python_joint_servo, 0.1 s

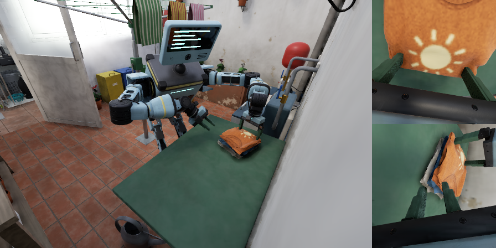R joints 131 35 -97 130 -128 48 -36, 471 20 885, 43 64 -63, 34 54 77, 30. L joints 133 38 -97 88 -83 88 -36, 586 220 843, 0 -1 -100, -100 -8 0, 110. Torso joints 283. Base. Camera 1061 -519 1409, -71 45 -55, 52 85 3
right.servo_j([2.286, 0.618, -1.689, 2.263, -2.231, 0.838, -0.623])
right.gripper.move(0.030)
left.servo_j([2.325, 0.666, -1.697, 1.528, -1.447, 1.536, -0.635])
left.gripper.move(0.110)
torso.move(0.283)
base.move(0.000, 0.000, 0.000)

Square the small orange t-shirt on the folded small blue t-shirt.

right.servo_j([2.274, 0.602, -1.713, 2.255, -2.281, 0.795, -0.707])
left.servo_j([2.323, 0.666, -1.699, 1.528, -1.450, 1.534, -0.632])
